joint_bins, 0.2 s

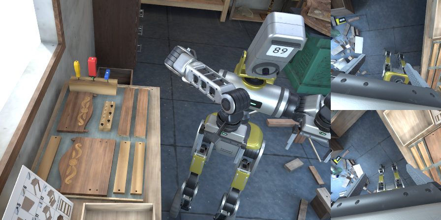R joints 133 11 -110 66 -48 98 -129, 462 -48 479, 0 0 -100, 0 -100 0, 110. L joints -23 135 56 104 136 -99 49, 341 218 490, 0 0 -100, 0 -100 0, 110. Torso joints 465. Base. Camera 1098 -60 1166, -72 -20 -67, -35 93 11

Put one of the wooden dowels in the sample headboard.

128 127 128 127 128 128 128 255 128 128 128 128 128 128 128 255 128 144 127 107
